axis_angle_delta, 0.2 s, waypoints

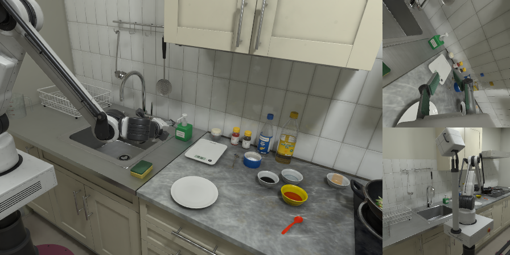R 464 -546 1092, 91 4 -41, 39 -38 84, 38. Base. Camera -351 -1033 1571, 81 39 -44, 46 -89 6

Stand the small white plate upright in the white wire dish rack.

position: -6.7 -4.5 -3.0; rotation: -0.93 0.28 0.24 8.3
base: 0.0 0.0 0.0
